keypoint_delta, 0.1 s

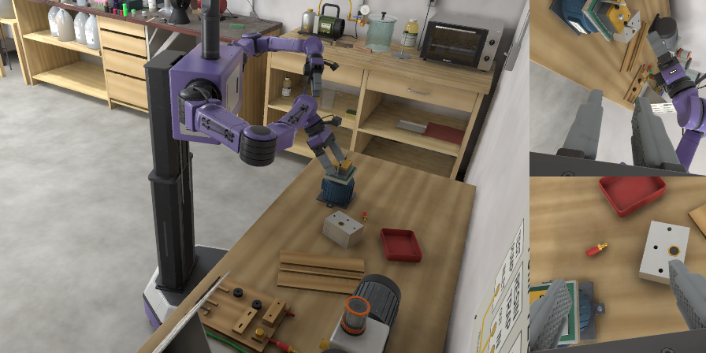R 277 717 1245, 57 78 -28, -42 -2 -91, 94. L 237 603 1600, 5 57 -82, 5 -82 -57, 30. Base. Camera 934, 3 53 85, 100 -6 0

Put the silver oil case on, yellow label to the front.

R490567494519481438470479469 L501500500 B500500500
